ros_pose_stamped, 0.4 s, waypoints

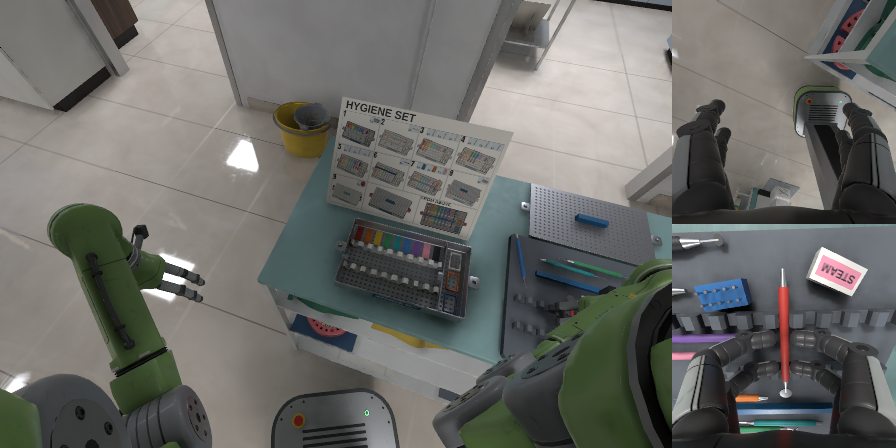R 242 -566 892, 0 0 -100, 42 91 0, 12, tips 18 -14 131, 18 14 131, -18 14 130, -18 -14 130. L 381 334 988, 0 0 -100, 0 -100 0, 126, tips 18 74 147, 18 -74 147, -18 -74 147, -18 74 147. Base. Head -6 57. Camera 101 -8 1642, 54 -5 -84, -10 -100 0
right_pose: {position: {x: 0.2416, y: -0.5661, z: 0.8919}, orientation: {x: -0.217, y: -0.976, z: 0.000, w: 0.001}}
right_gripper: {position: 0.0125}
right_thumb: {thumb_x: 0.0184, thumb_y: -0.0144, thumb_z: 0.1307}
right_index: {index_x: 0.0184, index_y: 0.0141, index_z: 0.1307}
right_middle: {middle_x: -0.0184, middle_y: 0.0138, middle_z: 0.1302}
right_ring: {ring_x: -0.0184, ring_y: -0.0137, ring_z: 0.1301}
left_pose: {position: {x: 0.3815, y: 0.3339, z: 0.9877}, orientation: {x: -1.000, y: 0.000, z: 0.001, w: 0.001}}
left_gripper: {position: 0.1261}
left_thumb: {thumb_x: 0.0184, thumb_y: 0.0740, thumb_z: 0.1466}
left_index: {index_x: 0.0184, index_y: -0.0741, index_z: 0.1465}
left_middle: {middle_x: -0.0184, middle_y: -0.0741, middle_z: 0.1465}
left_ring: {ring_x: -0.0184, ring_y: 0.0741, ring_z: 0.1465}
base: {forward: 0.0000, left: 0.0000, turn_left: 0.000}
head: {pan: -0.099, tilt: 1.000}

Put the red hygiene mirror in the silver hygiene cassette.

right_pose: {position: {x: 0.2417, y: -0.5657, z: 0.8871}, orientation: {x: -0.217, y: -0.976, z: 0.001, w: 0.000}}
right_gripper: {position: 0.0124}
right_thumb: {thumb_x: 0.0184, thumb_y: -0.0145, thumb_z: 0.1308}
right_index: {index_x: 0.0184, index_y: 0.0138, index_z: 0.1302}
right_middle: {middle_x: -0.0184, middle_y: 0.0141, middle_z: 0.1304}
right_ring: {ring_x: -0.0184, ring_y: -0.0139, ring_z: 0.1303}
left_pose: {position: {x: 0.3813, y: 0.3342, z: 0.9877}, orientation: {x: -1.000, y: 0.000, z: 0.001, w: 0.001}}
